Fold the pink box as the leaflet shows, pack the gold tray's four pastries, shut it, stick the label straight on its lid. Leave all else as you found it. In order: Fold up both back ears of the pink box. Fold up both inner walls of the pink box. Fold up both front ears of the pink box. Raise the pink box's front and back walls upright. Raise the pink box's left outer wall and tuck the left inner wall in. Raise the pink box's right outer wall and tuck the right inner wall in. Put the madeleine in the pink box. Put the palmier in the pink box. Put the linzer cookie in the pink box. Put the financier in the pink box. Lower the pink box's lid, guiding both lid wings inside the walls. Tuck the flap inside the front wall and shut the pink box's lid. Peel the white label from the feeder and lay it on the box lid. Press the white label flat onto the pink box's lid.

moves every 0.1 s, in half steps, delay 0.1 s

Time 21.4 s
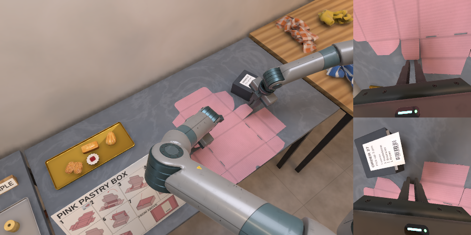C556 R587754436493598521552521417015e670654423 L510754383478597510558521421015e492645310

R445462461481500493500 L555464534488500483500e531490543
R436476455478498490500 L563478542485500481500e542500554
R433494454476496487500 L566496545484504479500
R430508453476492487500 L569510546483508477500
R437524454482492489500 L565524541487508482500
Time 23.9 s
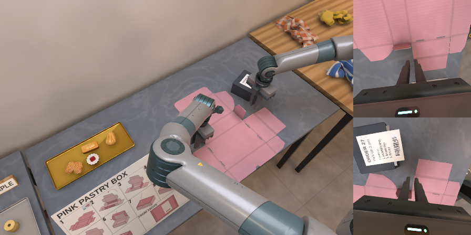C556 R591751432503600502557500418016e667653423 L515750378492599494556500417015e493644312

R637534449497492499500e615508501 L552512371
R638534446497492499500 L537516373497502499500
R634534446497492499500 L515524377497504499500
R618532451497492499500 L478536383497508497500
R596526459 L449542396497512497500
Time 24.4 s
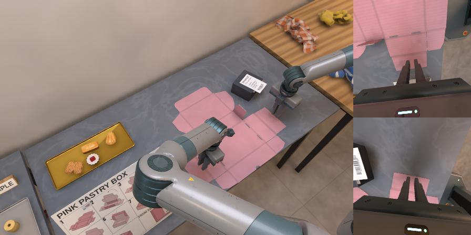C556 R618758423503600502562500421016e690653423 L522753354491599494555500417015e486641300

R560514473499496498500 L436540412497512497500
R532508483 L441534432497512499500
L462522454
hold
L493504490
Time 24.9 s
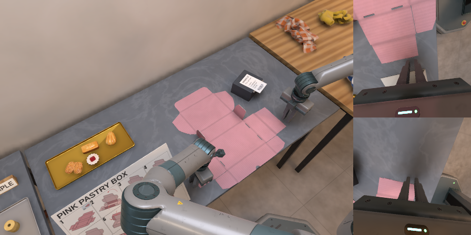C556 R627761418504600501564499423016e701655421 L511760339492599493549498413015e479645284

hold
hold
hold
R502506499 L503510501
R503516501 L505518502
R502518499 L508522503
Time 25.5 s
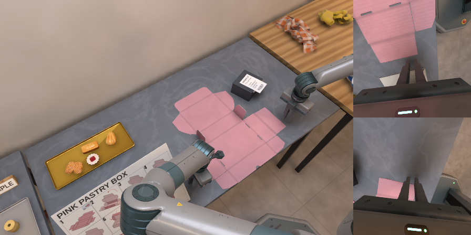C556 R628761418504600501563499423016e701655421 L511760339491599493549498413015e479645284

R498514496 L509516505
R492506493 L511508506
R489502490 L514502507
R489500490 L511500506
L508500503503500501500
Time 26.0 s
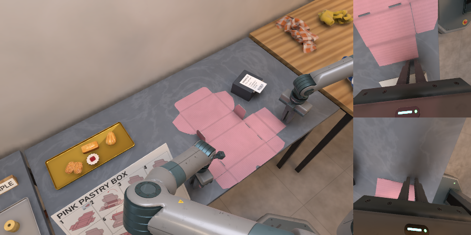C556 R627764418504600501563499423016e700657421 L513764340491599493549498413015e480647286

R495496494509500509500 L508498503513500505500e495510485
R495494494519500518500 L508494503525500511500e490524463
R494492492529504524500 L510492502534496517500
R493488490532508527500 L510490502537492518500
R492486488525516522500 L512488503528484514500
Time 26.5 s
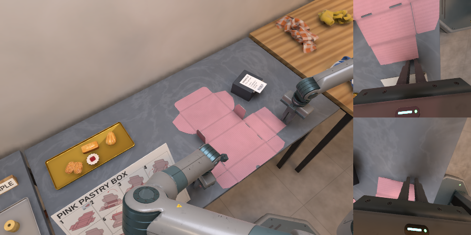C556 R627763418499600510562509422015e703657421 L513763340485599501550509414015e479650283

R491482491515522513500 L512484503519478507500
R491474491507520506500e493494503 L512472503510482502500
R491464491504512498500 L512460503
R485444487503506492500 L517444508501494497500
R481430482503504488500 L521430512497496497500
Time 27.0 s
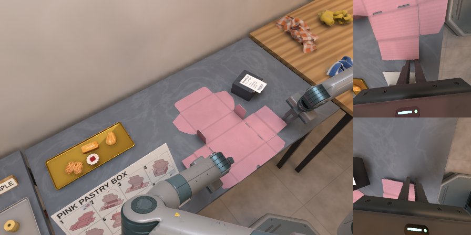C556 R626760417494597523552523417016e706658420 L514760340477597511557523421015e479652279

R473424479502502484500 L529426515489498500500
R469430475500502480500 L533430520486498502500
R463442473494502483500 L539442524482498499500
R458456471489500485500 L543456527484498494500
R455472468483500492500 L546472530486500489500
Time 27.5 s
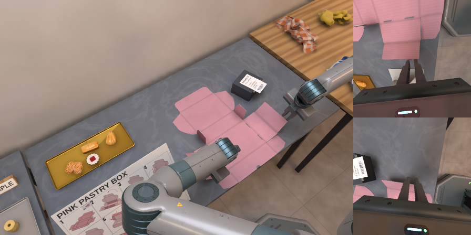C556 R622747414504597524552518416016e694652423 L519747343476597504559518421015e480645286

R449484464479498496500 L552482533488502483500
R445498461474494501500 L556498536488506479500
R440510459471490504500 L559510539489510476500e524510548
R442522460475490507500 L559522539
R446532463483494510500 L557530538497506488500
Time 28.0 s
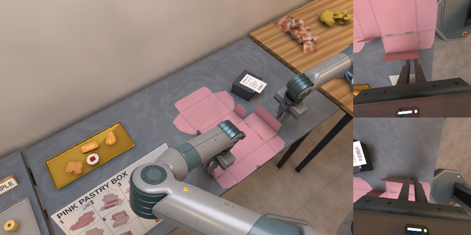C556 R612744407508599510554504416016e684651424 L528744350487599495558504419015e484644296

R454548466 L550546532
R460560470 L542560525
R470566478 L530566517503500497500
R482564484e471540493 L519566509
R492554493e482530495 L509554505e512536512
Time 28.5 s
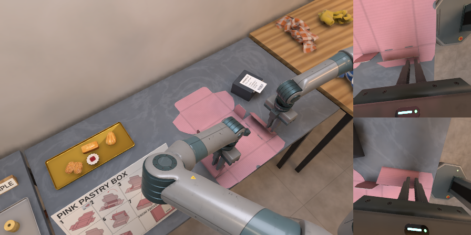C556 R603754401503600502557500418016e677658423 L537754356492599494556500417015e489650305

R498538496 L503538501e509524509
R502508499 L499508498
R505480502 L498480495
R515452509 L488452488499500503500
R527436516 L476436480
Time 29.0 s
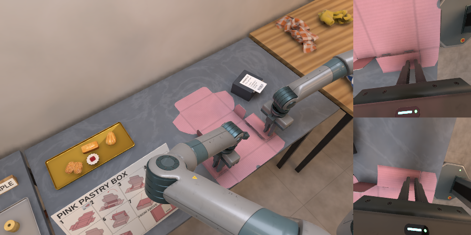C556 R602760401503600502556500417016e675662422 L538760357493600495557500418015e490654306

R545432528 L457432469
R560442536 L442440458
R573462546 L429462449
R580482550e584476497 L423482442e463478422
R579500539e576484494 L432500441
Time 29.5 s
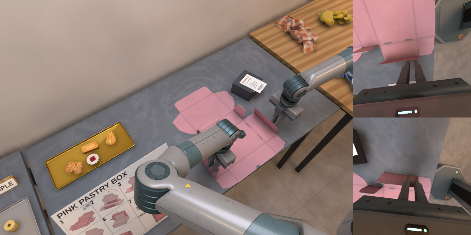C556 R610749406503600502556500417016e687654423 L530749351492600495556500417015e484646297

R573510522 L451510441502500499500
R567516492 L484518435503500497500
R559520465 L511522431504500494500
R547526444500498500500 L537528435503502492500
R529530434500496500500 L550532446503504492500
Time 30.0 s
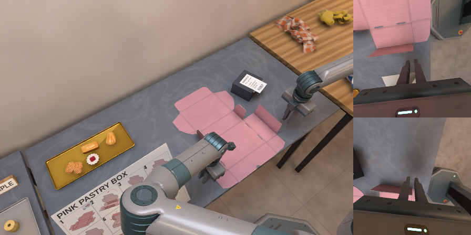C556 R624751409503600502556500417016e700653422 L522750340493600496557500418015e479646282

R500538436497492499500 L557538476501508493500
R473542446497488499500 L559542504500512496500
R460540459497488497500 L552538523500512496500
R461532472499488498500 L543532527499512498500
R472520482 L526520519
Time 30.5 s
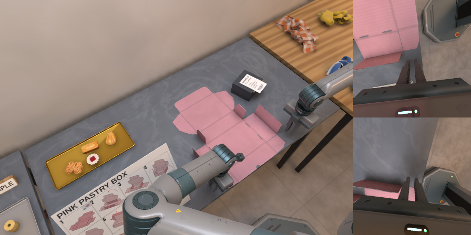C556 R624758399503600501561499421016e697659421 L532758335497600497552499415015e480653284

L515510509
hold
hold
L502498499
hold
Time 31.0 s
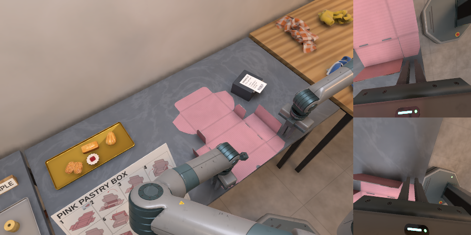C556 R621761396504600501563499423016e692661422 L535761338497600497549498413015e482655288

R500500500 L502500499
R501508502 L503510501
R499516503 L503518501
R496518502498498501500 L503520503
R495514498 L506516504
R490508493 L511510506
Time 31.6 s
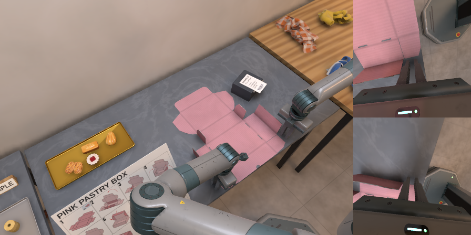C556 R620763397504600501564499423016e692662421 L535763338497600497549498413015e482656289

R489502490500500500500 L514504507e509504520
R490500492 L514500507e508502518
R493498494503500501500 L511500506502500499500e505502511
R496496495510500508500 L508498503511500506500e499504498
R496494495521500517500 L508496503525500511500
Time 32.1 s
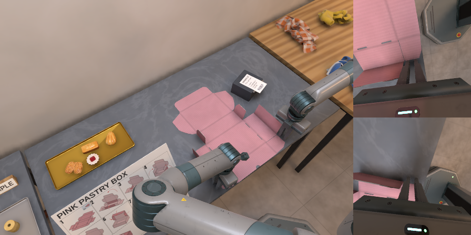C556 R619764396504600501564498423015e690663421 L536764339497600496550499413015e483657291

R497492493529504524500e528514494 L510494502534496517500
R496490491532510527500e527520492 L510492502537490518500
R494488492523518522500 L512490503528482514500
R494484492513522514500 L512486503519478507500
R491474491506518508500 L513474505509482500500
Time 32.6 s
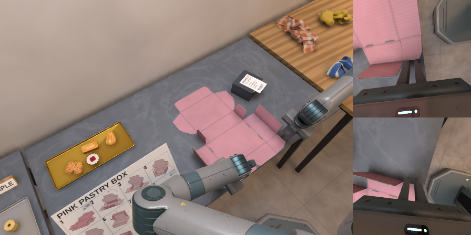C556 R619763396493598518559519422016e694666420 L537763339485598513552519417015e483661288

R488462488 L516460506
R482454484499504503500 L519452509501496497500
R476450480494502501500 L526448514498498496500
R467450475490500498500 L534448522494500492500
R457452469485500496500 L544452529491500489500
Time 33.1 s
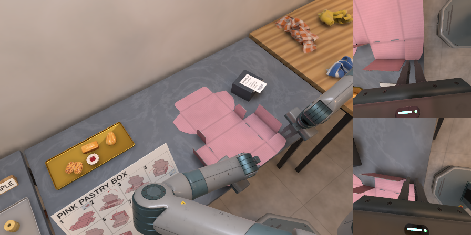C556 R617755394493598521552522417015e691664421 L539755340483598514559522422015e483658291

R445462461481500493500 L556462536486500484500e521472556
R436476456478500490500 L563478542484500483500e528478566
R431494454476496487500 L566494545481504482500
R431508454476492487500 L567508546479508483500
R438522455482492490500 L565522541483508488500
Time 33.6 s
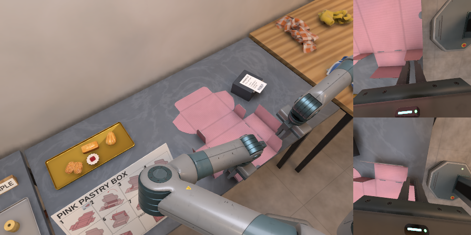C556 R608750388498599510554509416016e680661422 L548750347491599505560509420015e487654300

R446532458 L559532537
R456538465e439528486 L548538529
R463542471 L539542524
R473542479 L527542516
R482540484 L518540511
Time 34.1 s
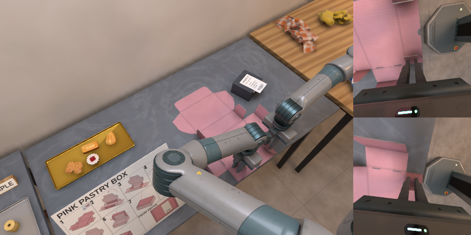C556 R597756381503600502557500418016e666666420 L559756354496600497557500418015e495659312

R490532493500500500500 L511532506
R496520495 L505520502
R499496498 L502496499
R504470500 L498470496
R514446507 L488446488
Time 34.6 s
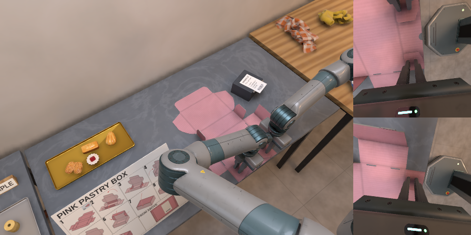C556 R595762379503600502557500418016e663670418 L561762356497600498557500418015e498663314

R527432516 L476432480
R545432528 L457432469
R559440539 L442440458e451450441
R573462546 L429462449e447460425
R580482550 L426478448500500500540e449466422
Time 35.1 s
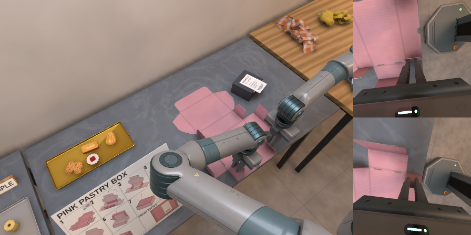C556 R602750384503600502557500418016e674661422 L554750351497600498557501418015e490653305

R576496532 L446468467500500500540e466470445
R567500507 L474446501500500500540e485458481
R557502470 L507444545499500498522
R548506441500500500485e516510497 L530458581
R527510420497500503500 L545476605501500497500
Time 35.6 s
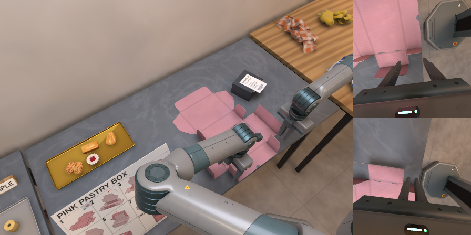C556 R614749388503600502557500418016e686659422 L546743348497600499557500418077e486648299

R505514410493500510500 L550486616
R484514417491500513500 L553492617503500497500
R475512435489500514500 L552502615503500497500
R477508460492500510500 L549528603
R486502478 L544556588504500498500
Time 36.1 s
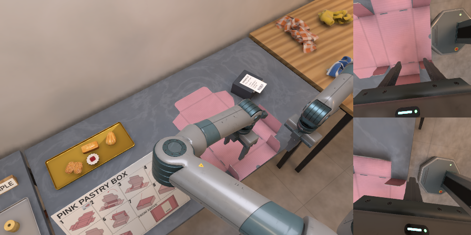C556 R615751372496600498557500418000e685666421 L556740372499600499557499418077e499649319

L536576569
L528578551e549552541
L518556531
hold
L504510505
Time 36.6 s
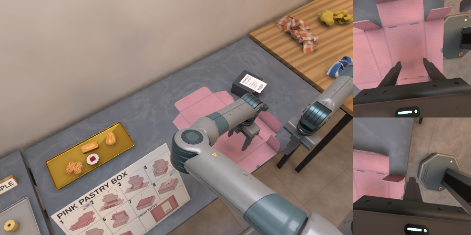C556 R614752371494600496557500418000e685666421 L562752384500600499557499418077e507656326

hold
hold
hold
hold
hold
R488502508 L499530498
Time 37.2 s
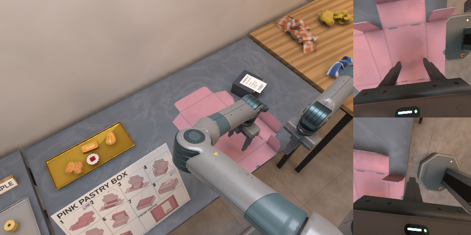C556 R614752371494600496557500418000e685666421 L563754385500600500557500418077e508657327

R477504517 L499556498
R473504523 L498568496
R475500522 L499556498
R479494522 L499538498
R479488522 L501524497
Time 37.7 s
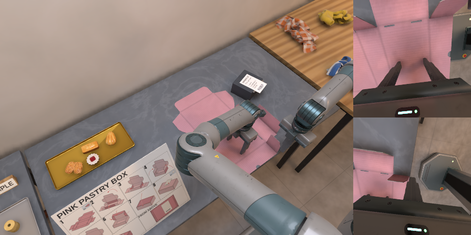C556 R610752374495600496557500418000e683666421 L563763385500600500557500418077e509663327

R476478529 L501518497
R470470540
R463468550
R459472556
R458482558e485476505
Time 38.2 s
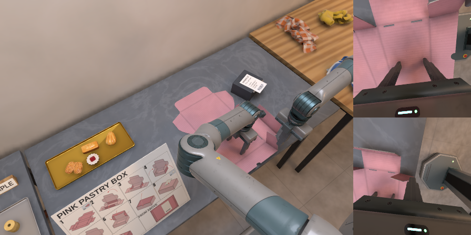C556 R606747379495600495557499418000e682662422 L563764385500600500557500418077e510664327

R457492561e485478505
R458502558e481488502
R460512558
R466520551
R469526543
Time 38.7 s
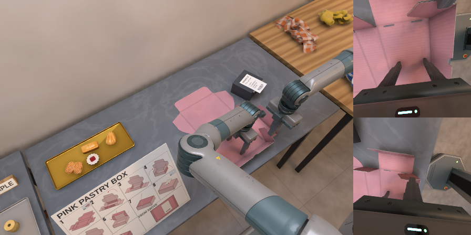C556 R598744391494600496557500418000e679657423 L563764385500600500557500418077e510664327

R478524530
R488518517
R496494506
R499470503499500498540
R481452526497500497540
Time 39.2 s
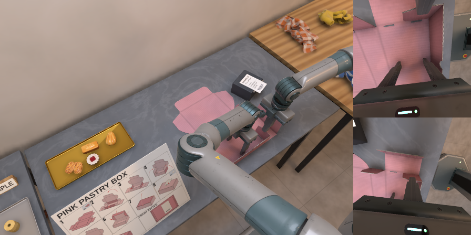C556 R594745396494600496557500418000e676658423 L563764385500600500557500418077e510664327

R458446558493500494540
R438454587488498492540
R430464602484498490540
R429474605481498487540e410486490
R432480601477498484540
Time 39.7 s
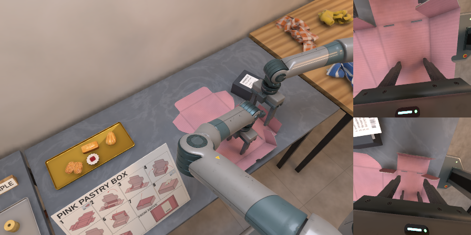C556 R585738409499599489557492418095e670654423 L563764385500600500557500418077e510664327

R445508586478498486521
R460546566482498489500
R480578542
R493590523
R506570504499500498500
